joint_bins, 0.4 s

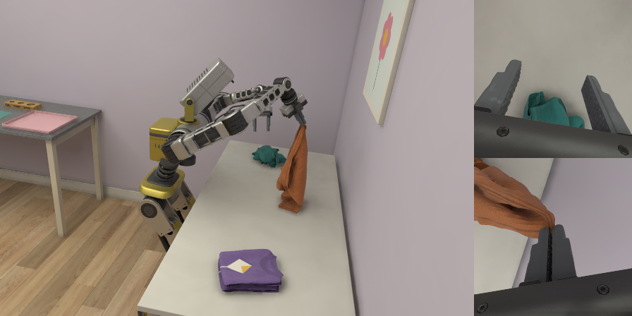R joints 124 8 -88 61 -80 80 -71, 555 31 1203, 52 28 -81, 62 53 58, 2. L joints 110 89 -83 111 -62 95 -76, 351 343 1031, 15 -40 -90, -95 21 -25, 66. Torso joints 334. Base. Camera 514 -1608 1735, -13 90 -41, 98 18 8

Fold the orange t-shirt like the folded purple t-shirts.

121 129 117 137 130 123 125 0 128 128 128 128 128 128 128 152 128 128 128 128
